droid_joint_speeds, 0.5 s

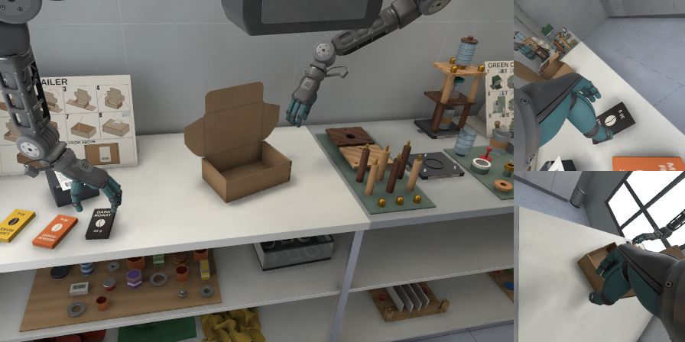R joints 45 63 -102 120 82 -39 -84, 206 -162 164, 11 7 -99, -60 80 -1, 41, tips 15 19 124, 21 75 126, 4 75 126, -12 76 122. L joints -19 82 -59 83 -33 42 17, 59 501 73, 0 0 -100, 28 96 0, 72, tips 15 -3 124, 21 -90 125, 4 -90 125, -13 -91 122. Torso joints 611. Base. Camera -872 456 762, 77 -33 -55, -37 -93 5

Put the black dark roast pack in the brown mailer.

[0.00, 0.01, 0.00, 0.00, 0.00, 0.00, 0.00, 0.57, 0.000, 0.000, 0.000, 0.000, 0.000, 0.000, 0.000, 0.000, 0.000, 0.000, 0.000, 0.000, 0.03, -0.08, 0.00, -0.08, -0.05, 0.02, 0.02, 0.22, 0.000, 0.004, 0.000, 0.000, -0.003, 0.000, 0.000, -0.003, 0.000, 0.000, -0.004, 0.000, 0.000, 0.000, 0.000, 0.000]
